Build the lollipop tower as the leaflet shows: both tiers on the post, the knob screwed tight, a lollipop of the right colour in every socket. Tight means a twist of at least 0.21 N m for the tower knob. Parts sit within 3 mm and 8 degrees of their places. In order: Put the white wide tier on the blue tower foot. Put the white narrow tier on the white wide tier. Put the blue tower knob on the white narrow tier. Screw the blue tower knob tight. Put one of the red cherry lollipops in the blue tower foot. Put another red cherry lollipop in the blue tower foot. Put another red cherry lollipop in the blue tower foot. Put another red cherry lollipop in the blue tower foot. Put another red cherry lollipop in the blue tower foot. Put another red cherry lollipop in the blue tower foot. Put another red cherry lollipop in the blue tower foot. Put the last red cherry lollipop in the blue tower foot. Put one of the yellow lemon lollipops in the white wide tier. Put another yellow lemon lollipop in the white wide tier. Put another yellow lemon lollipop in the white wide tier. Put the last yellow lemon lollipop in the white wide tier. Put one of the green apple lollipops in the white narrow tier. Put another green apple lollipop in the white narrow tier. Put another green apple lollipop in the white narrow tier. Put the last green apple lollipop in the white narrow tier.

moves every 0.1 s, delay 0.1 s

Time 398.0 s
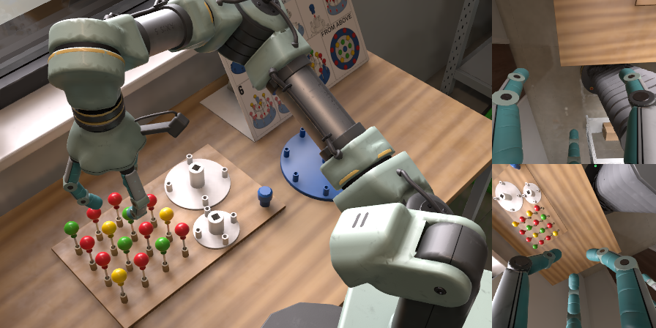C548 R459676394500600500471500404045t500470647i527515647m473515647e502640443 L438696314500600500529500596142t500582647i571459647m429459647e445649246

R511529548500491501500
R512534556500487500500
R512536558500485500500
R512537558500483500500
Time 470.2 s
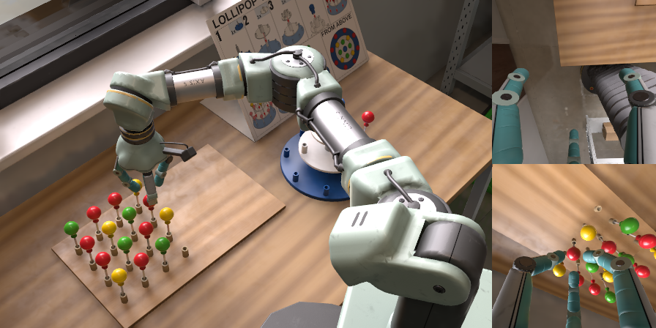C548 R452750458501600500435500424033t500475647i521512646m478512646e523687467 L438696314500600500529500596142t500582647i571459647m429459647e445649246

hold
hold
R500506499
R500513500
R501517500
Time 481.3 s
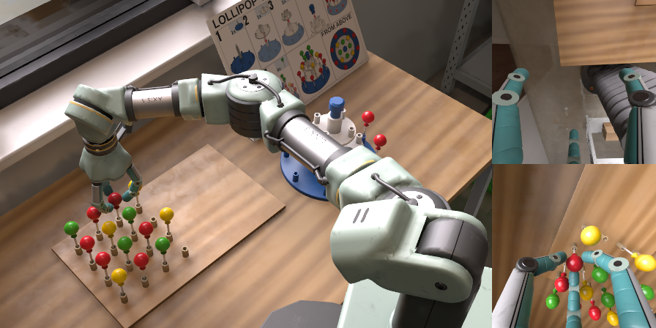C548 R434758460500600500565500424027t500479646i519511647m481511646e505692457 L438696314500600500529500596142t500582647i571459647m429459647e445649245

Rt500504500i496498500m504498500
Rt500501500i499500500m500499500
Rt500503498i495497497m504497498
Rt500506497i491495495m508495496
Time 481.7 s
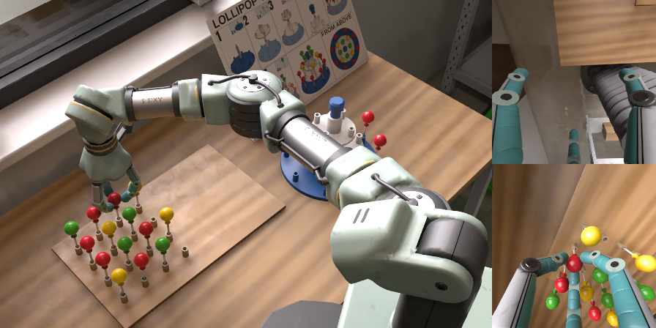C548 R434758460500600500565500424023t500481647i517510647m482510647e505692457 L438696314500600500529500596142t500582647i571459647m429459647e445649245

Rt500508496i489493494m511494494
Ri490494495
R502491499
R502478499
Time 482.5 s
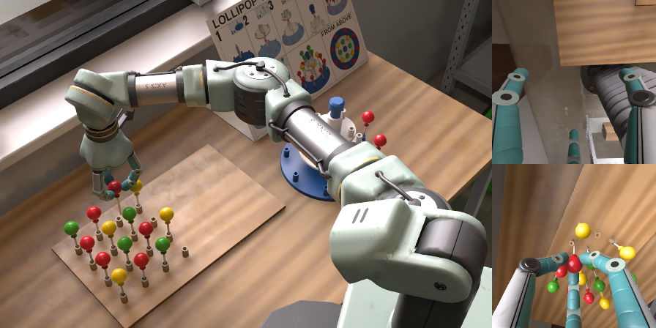C548 R437747459500600500565500424020t500482646i515509646m483509646e508687459 L438696314500600500529500596142t500582647i571459647m429459647e445649245

R561478496500503500500
R567485501500505500500
R568489510499506500500
R567490519499506500500m511496496
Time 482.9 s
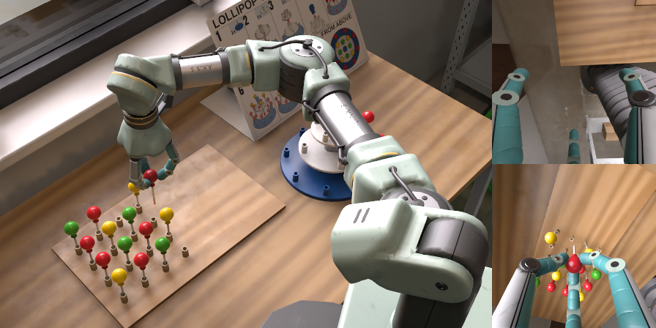C548 R458740459499600501562501422020t500482646i515509646m483509646e525682468 L438696315500600500529500596142t500582647i571459647m429459647e445649245

R565490527499506499500
R562490532500506499500
R560490535500507499500
R559490537500507500500
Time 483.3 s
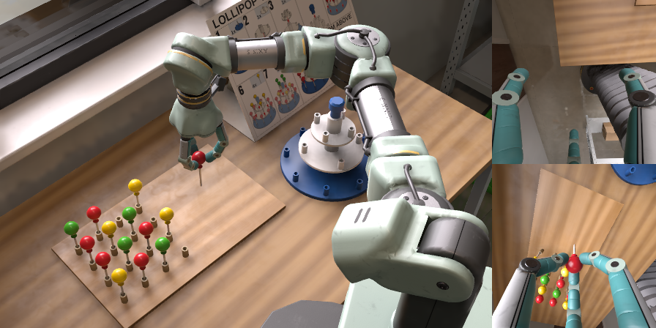C548 R479737470499600500556501417020t500483646i515509646m483510646e548681473 L438696315500600500529500596142t500582647i571459647m429459647e445649245

R558489539500507500500i491493495m511495495
R557489540500506500500
R556489542500506499500
R555490543500506499500
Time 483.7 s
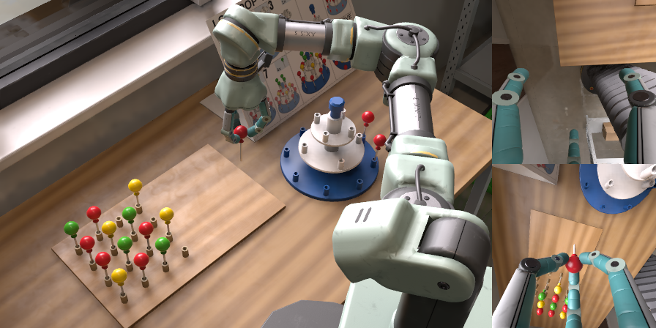C548 R499734485499600500549500413020t500482646i516508646m484510646e567680473 L438696315500600500529500596142t500582647i571459647m429459647e445649246

R554490543500507499500e531503493
R554490543500507500500
R554491543500506500500
R554491543501506500500
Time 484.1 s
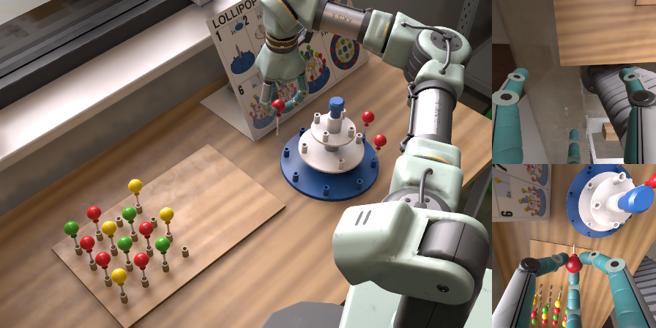C548 R517731501499600499542500409020t500482646i516508646m484510646e580680470 L438696315500600500529500596142t500582647i571459647m429459647e445649246

R555495543501506499500
R555501543501506499500
R552511541501505499500
R548524538501503500500
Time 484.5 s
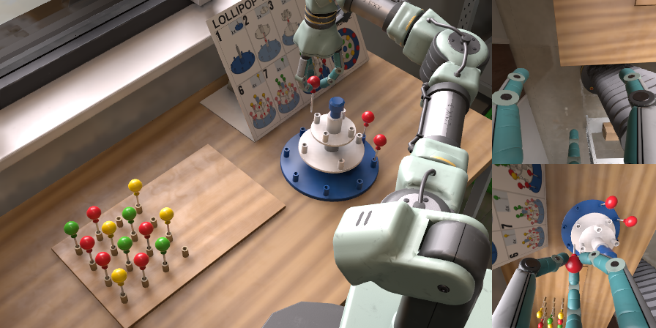C548 R536730517500600500535500406020t500482646i516508646m484510646e586680469 L438696315500600500529500596142t500582647i571459647m429459647e445649246

R538536531
R527546522
R515543512
R508531504
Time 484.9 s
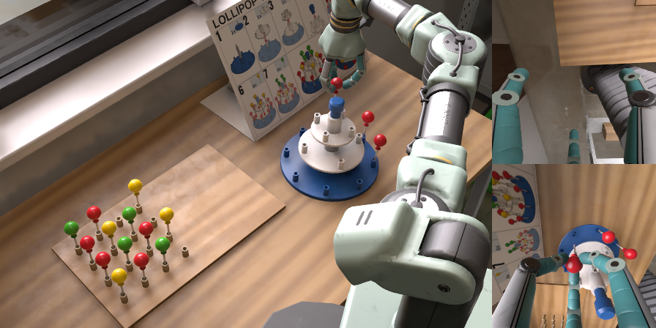C548 R548744528500600499534500406020t500482646i516508646m484510646e586680468 L438696315500600500529500596142t500582647i571459647m429459647e445649246

R503516500
hold
hold
R501499499
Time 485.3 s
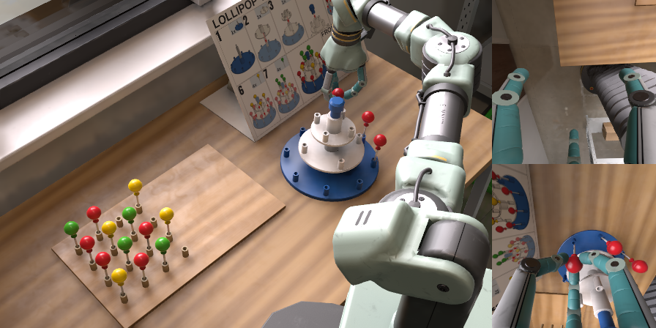C548 R549750529500600500534500406020t500482646i516508646m484510646e586681469 L438696315500600500529500596142t500582647i571459647m429459647e445649245

hold
Ri491495496
hold
R500498498
hold
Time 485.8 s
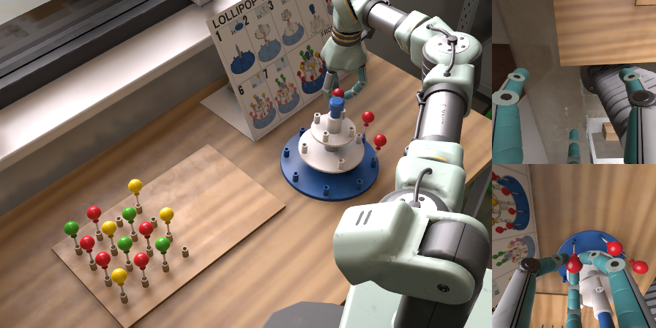C548 R549750529500600500534500406020t500482646i516509646m484510646e586681469 L438696315500600500529500596142t500582647i571459647m429459647e445649246

hold
R500501499
R500504500
R500509500
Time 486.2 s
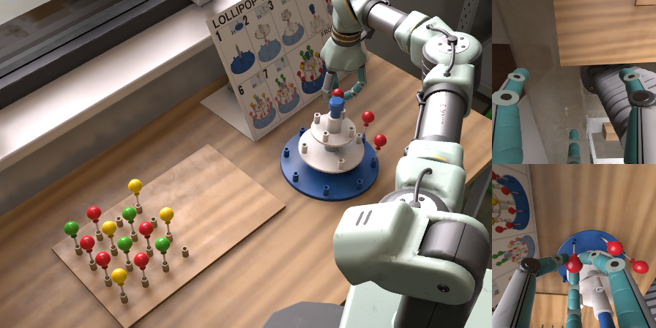C548 R549751529500600500534500406020t500482646i516509646m484510646e586681469 L438696315500600500529500596142t500582647i571459647m429459647e445649246

R500513500
R500515500500500500500
R500514499t500505498i493496497m508496496
R501509499t500502499i498499499m503499499
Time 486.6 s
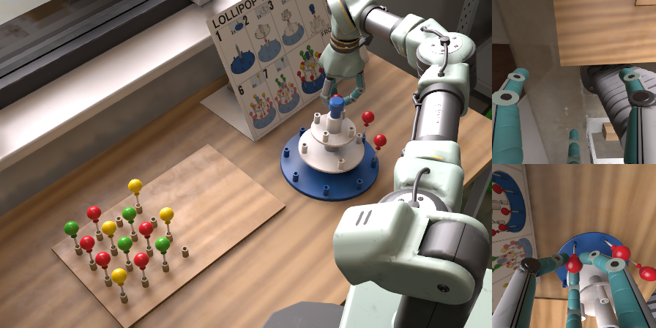C548 R549756529500600500534500406020t500482646i516509646m484510646e584682469 L438696315500600500529500596142t500582647i571459647m429459647e445649246

R501504499t500499500i501500500m499500500
Rt500498500i502501500m498501500
Rt500497500i503501500m497502500
Rt500496500i503502500m497502500
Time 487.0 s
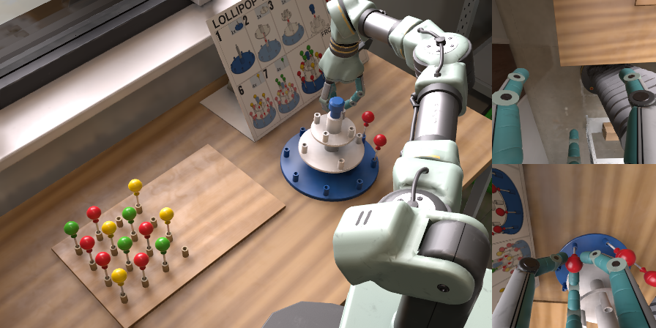C548 R549758530500600500534500406024t500480646i518510646m482511646e583682470 L438696315500600500529500596142t500582647i571459647m429459647e445649246

Rt500495500i504503500m496502500
hold
R500496498t500497500
R500485498
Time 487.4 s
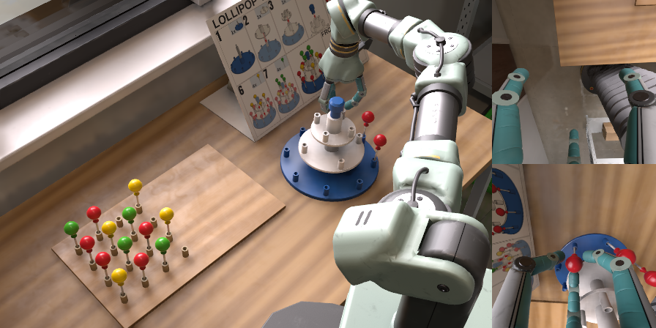C548 R549758530500600500534500406034t500475646i521512646m478513646e583682470 L438696315500600500529500596142t500582647i571459647m429459647e445649246

R500470497t500500501i499500500m501500500
R496453494i500500501m501500500
R490442487t500501500i500500501
R479442477500498500500i501500500
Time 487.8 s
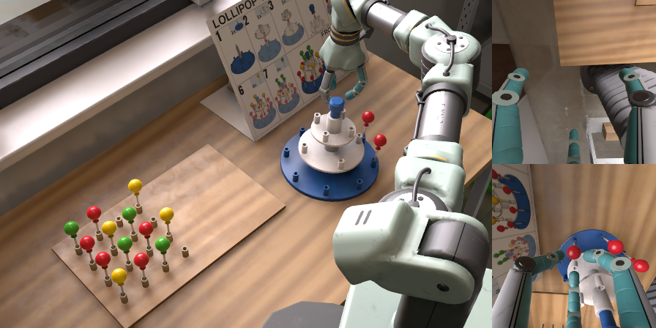C548 R548748529500600500534500406034t500475647i522513647m478513646e585681469 L438696315500600500529500596142t500582647i571459647m429459647e445649246

R470450467500496500500i500500499
R461465458500490500500
R456478453499485500500
R453490450499480499500
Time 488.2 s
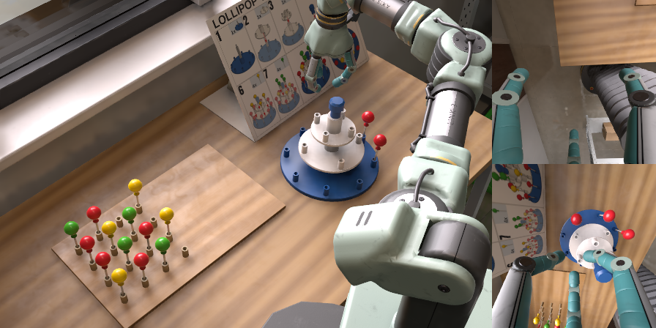C548 R537732517499600501540501409034t500475646i522513646m479513646e589679468 L438696315500600500529500596142t500582647i571459647m429459647e445649246

R452498449499478500500
R452503448500476500500
R452505448499476500500
R452506449500476500500
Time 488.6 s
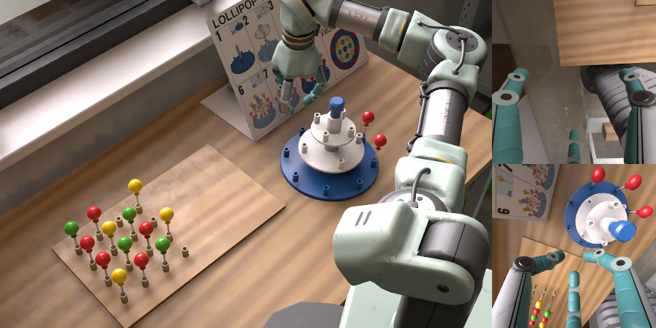C548 R521731499500600501563500423034t500475646i522513646m479513646e586679469 L438696315500600500529500596142t500582647i571459647m429459647e445649246

R452506449499476500500
R452506449500476501500
R453506449499476501500
R452506449500476501500e456505508 Le499501501
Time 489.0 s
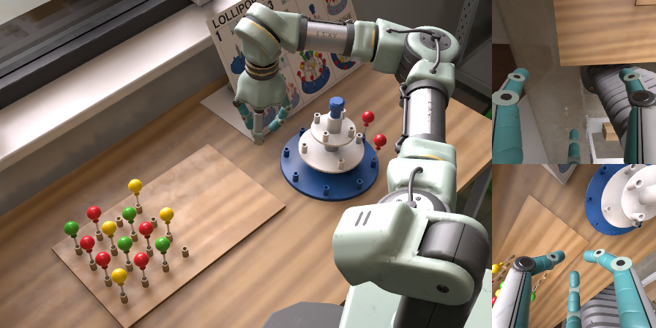C548 R504734481500600500583500444034t500475646i522513646m479513646e576681471 L438696315500600500529500596142t500582647i571459647m429459647e445649246

R452506449500476500500e451504507
R452505449500476500500
R453506449500476500500
R453506449499476500500
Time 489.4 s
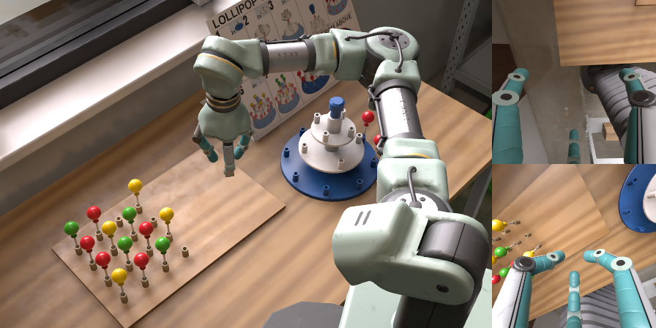C548 R488737463500600500596500471034t500475646i522513646m479513646e560682473 L438696315500600500529500596142t500582647i571459647m429459647e445649246

R453507449499476500500
R452507449500476500500
R452508449500477501500
R452509449500479501500
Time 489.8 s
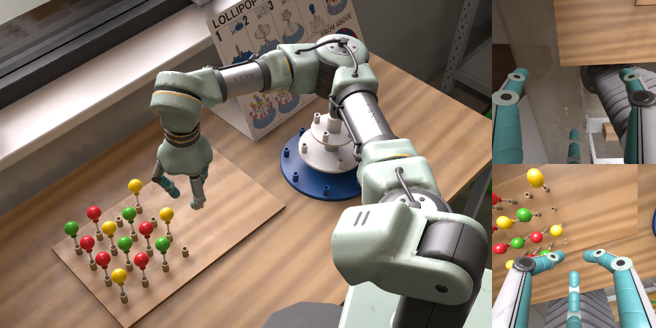C548 R472740445501600500600499500034t500475646i522513646m479513646e540685472 L438696315500600500529500596142t500582647i571459647m429459647e445649246

R454512450500483501500
R459517455500488501500
R466521462
R478519476
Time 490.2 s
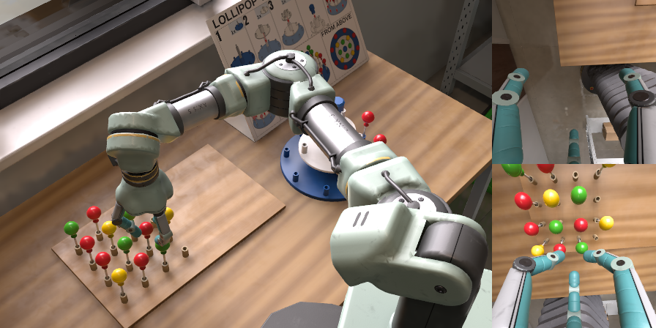C548 R456745428500600500598500519034t500475646i522513646m479513646e519688465 L438696314500600500529500596142t500582647i571459647m429459647e445649246

R490513488500499500500
R498507497
hold
R501500500
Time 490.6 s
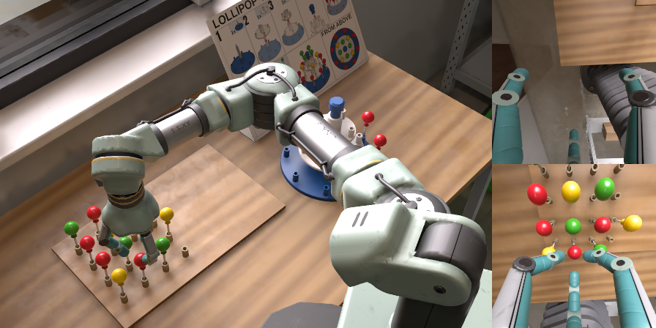C548 R452750424500600500598500520034t500475646i522513646m479513646e512691461 L438696314500600500529500596142t500582647i571459647m429459647e445649246

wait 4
R501499500
hold
hold
R502506500
R502513501
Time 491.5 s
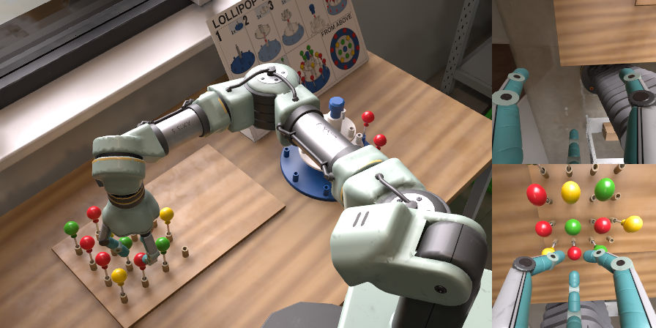C548 R452750424500600500598500520034t500475646i522513646m479513646e512692461 L438696314500600500529500596142t500582647i571459647m429459647e445649246

R502518501
R501517500
R501513499500500501500
R501509499t500504500i497498500m503498500
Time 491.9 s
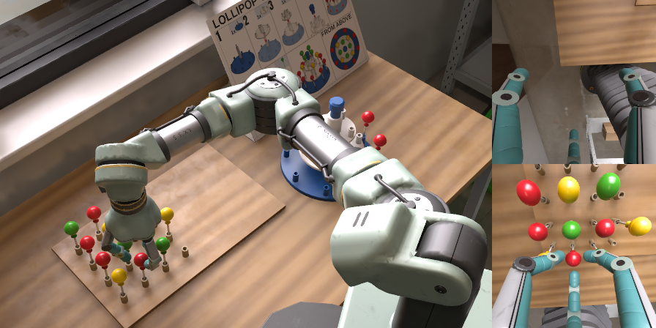C548 R452755424500600500598500520034t500475646i522513646m479513646e513694461 L438696314500600500529500596142t500582647i571459647m429459647e445649246

R501505499t500505500i492495500
R501502500i496498500m504498500
Rt500505500i496498500m504498500
Rt500504500i497498500m504498500
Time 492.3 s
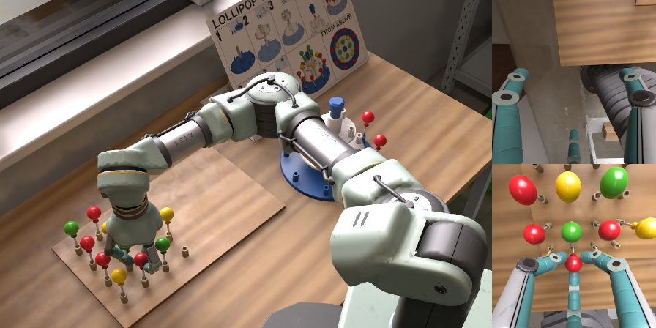C548 R452758424500600500598500520025t500480646i517510646m481511646e513696461 L438696314500600500529500596142t500582647i571459647m429459647e445649246

R501499499t500501500m501499500
Rt500502499i496498498m504497498
Rt500506497i492496496m508495496
Rt500509496i490494494m511493494
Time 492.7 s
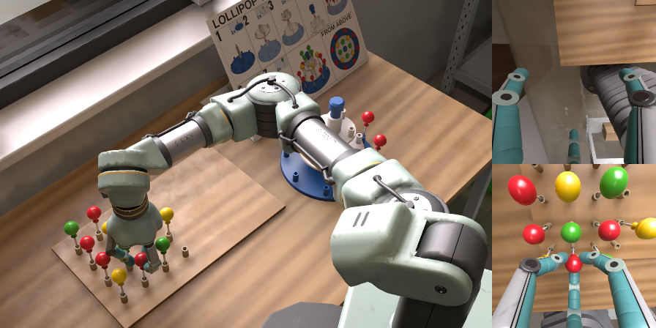C548 R452758424500600500598500520022t500481647i516509647m483510647e513696461 L438696314500600500529500596142t500582647i571459647m429459647e445649246

hold
R501491500i491495495m510494495
R501478499
R503460501
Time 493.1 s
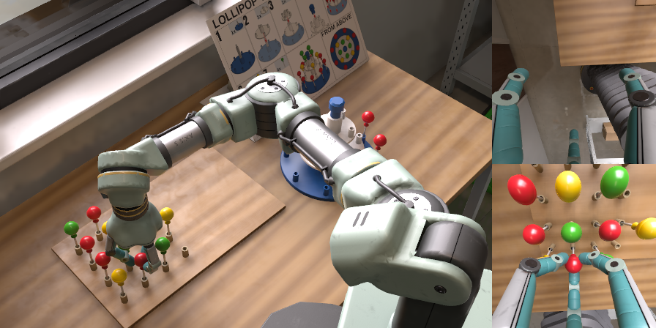C548 R452758424500600500598500520020t500482646i515508646m484510646e513696461 L438696314500600500529500596142t500582647i571459647m429459647e445649246

R506445502
R515438507
R526439512
R539449519500503499500
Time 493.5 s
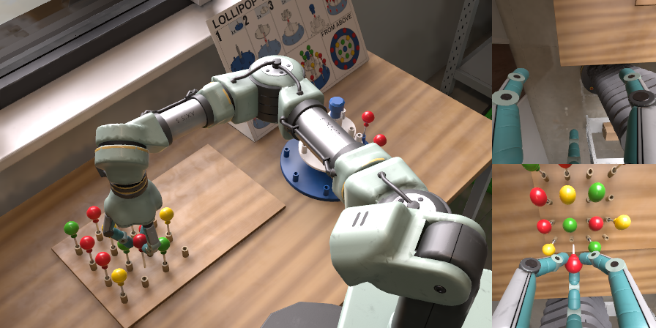C548 R454742425499600500598501520020t500482646i515508646m484510646e514687463 L438696314500600500529500596142t500582647i571459647m429459647e445649246

R550463525500505499500
R557479529500508499500
R561493532500510500500
R562503532500512500500
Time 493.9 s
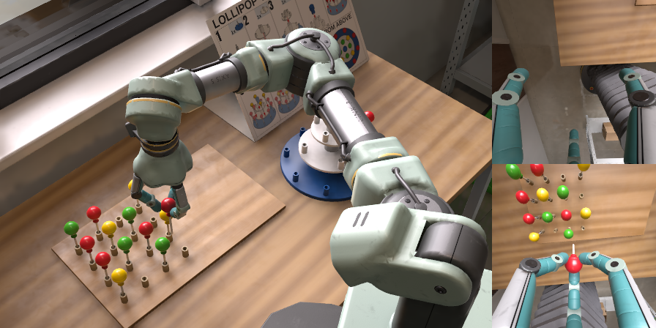C548 R469728434500600500599500515020t500482646i515508646m484510646e530679469 L438696314500600500529500596142t500582647i571459647m429459647e445649246

R563509532500512499500
R562511531500512499500
R562512531500512499500
R561512531500512500500
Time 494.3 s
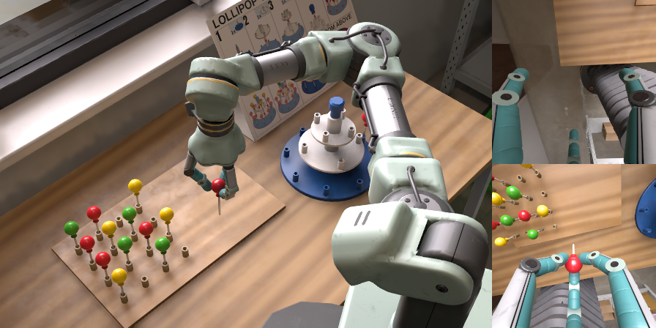C548 R490730446500600500600500501020t500482646i515508646m484510646e555680473 L438696315500600500529500596142t500582647i571459647m429459647e445649246

R562512531500512500500
R562512531500512500500
R562512531500512499500
R561512531500512499500e561497476
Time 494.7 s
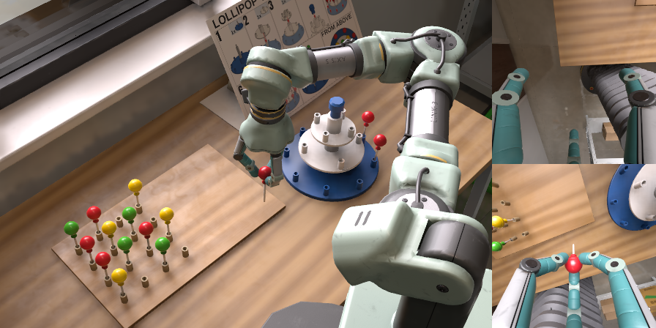C548 R511735458499600500599501486020t500482646i515508646m484510646e581680470 L438696315500600500529500596142t500582647i571459647m429459647e445649246

R561513531501512499500e557498473
R561513531501512500500e552500471
R562513531501512500500
R562513531500511500500
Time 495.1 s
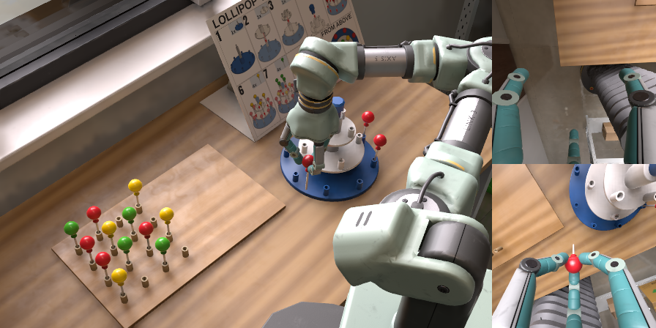C548 R532740470500600500596500472020t500482646i515508646m484510646e603679461 L438696315500600500529500596142t500582647i571459647m429459647e445650246

R561515530500510500500
R554516527500507499500
R543516521i491496496m509493495
R528513514
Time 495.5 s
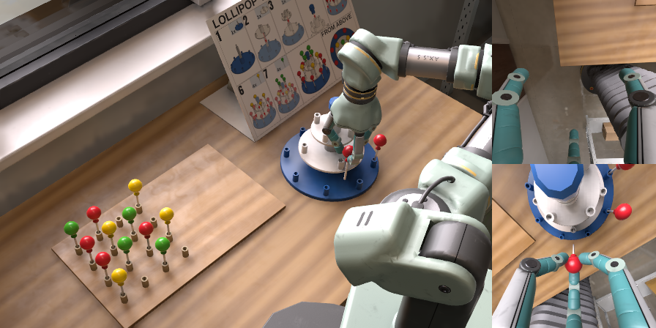C548 R553746481500600499592500460020t500482646i515508646m484510646e616678451 L438696315500600500529500596142t500582647i571459647m429459647e445650246

R515509506501501500500e504505496
hold
R501501499
hold
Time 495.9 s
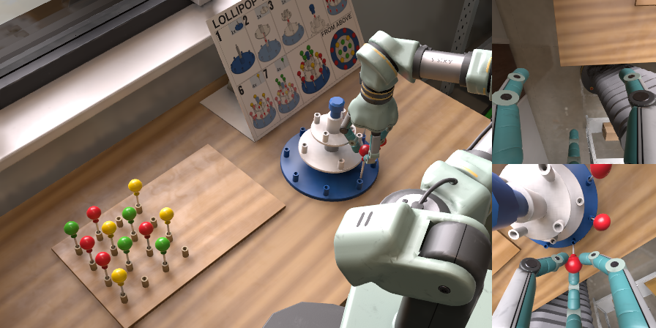C548 R560750486500600500591500459020t500482646i515509646m484509646e619679449 L438696315500600500529500596142t500582647i571459647m429459647e445650246

hold
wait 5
R500499498
hold
hold
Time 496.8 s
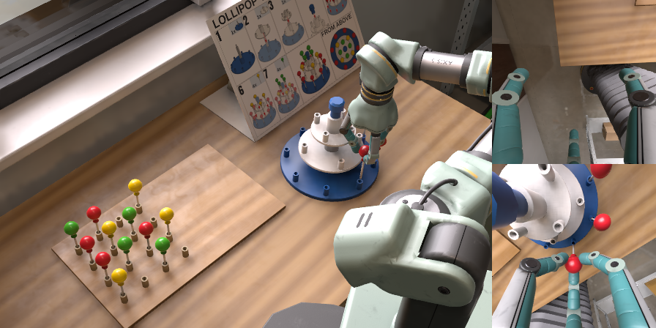C548 R560750485500600500591500459020t500482646i515509646m484509646e619679449 L438696315500600500529500596142t500582647i571459647m429459647e445650246

hold
R501501499501500501500
R501504498502500501500
R502510498
R502513498
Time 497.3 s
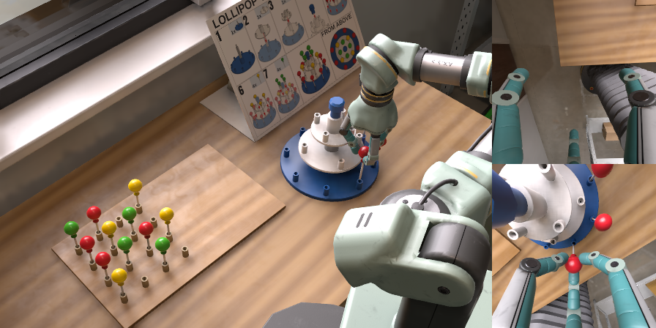C548 R560751485499600501591501459020t500482646i515509646m484509646e620679448 L438696315500600500529500596142t500582647i571459647m429459647e445650246

R502515499
R501514498t500506497i494496497m507496497
R501510498t500502499i498499499m502498499
Rt500499500i501500500m499500500
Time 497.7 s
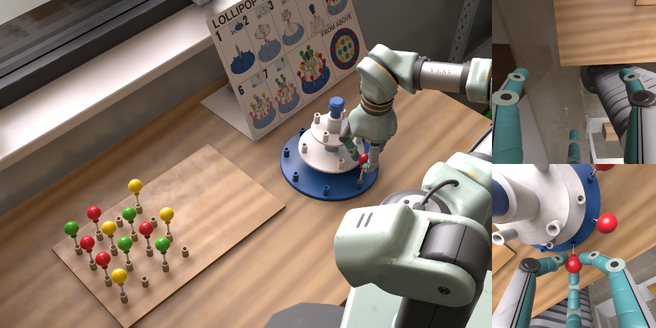C548 R560757485499600502591501459020t500482646i515509646m484509646e619681449 L438696315500600500529500596142t500582647i571459647m429459647e445650246

R501501499t500498500i502501500m498501500
Rt500497500i503502500m497501500
Rt500496500i503502500m497502500
Rt500495500i505503500m496502500
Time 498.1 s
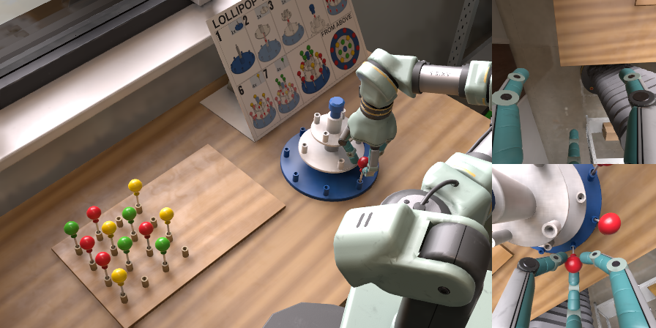C548 R560758485499600502591501459025t500480646i517510646m482511646e619681449 L438696315500600500529500596142t500582647i571459647m429459647e445650246

hold
R500497499
R500488499t500499500
R497479498498499499500m501500500e497496503
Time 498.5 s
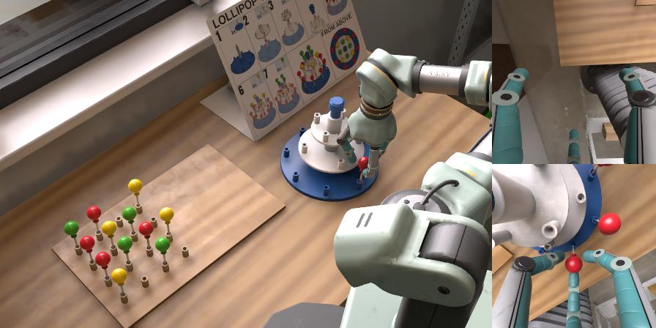C548 R560758485499600502591501459034t500475646i522512646m478512646e619681449 L438696315500600500529500596142t500582647i571459647m429459647e445650246

R485474495t500501500m501500500
R469476492t500501500
R452481488500500500500
R440486485
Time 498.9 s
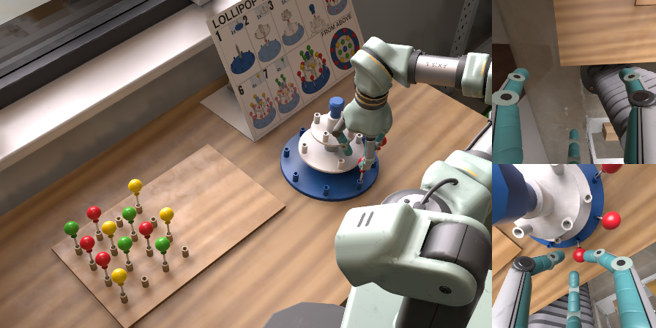C548 R556751484500600500591500460034t500475646i522512646m479513646e617680451 L438696315500600500529500596142t500582647i571459647m429459647e445650246

R434491484
R432494483
R432496483
R432497483
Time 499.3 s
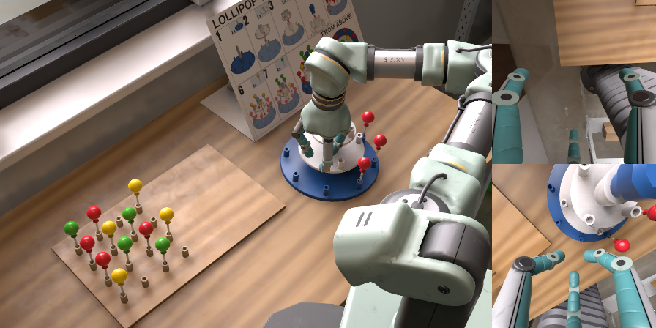C548 R534748478500600500591500459034t500475646i522512646m479513646e602680461 L438696315500600500529500596142t500582647i571459647m429459647e445650246

R432497483
R432497483
R431497483
R431498483e430502513 Le499501501
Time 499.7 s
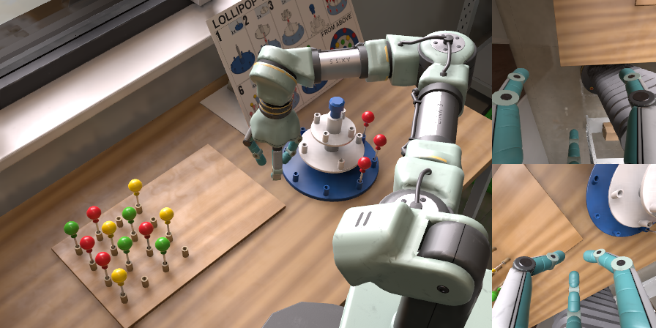C548 R510747472500600500591500459034t500475646i522512646m479513646e580682470 L438696315500600500529500596142t500582647i571459647m429459647e445650246

R432498483
R432497484
R433497483
R432497483
